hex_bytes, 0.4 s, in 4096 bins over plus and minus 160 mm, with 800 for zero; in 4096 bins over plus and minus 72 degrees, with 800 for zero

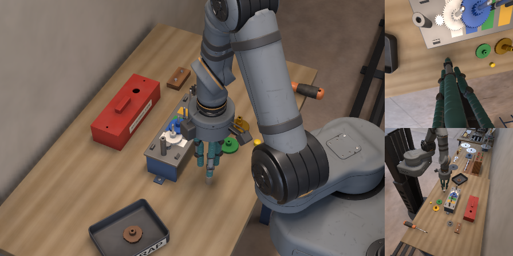R 43 987 775, 0 100 0, -8 0 100, 28. Base. Camera 1059, 0 74 67, 100 0 0

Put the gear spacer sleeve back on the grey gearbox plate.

7F380996A800800800C90800800800
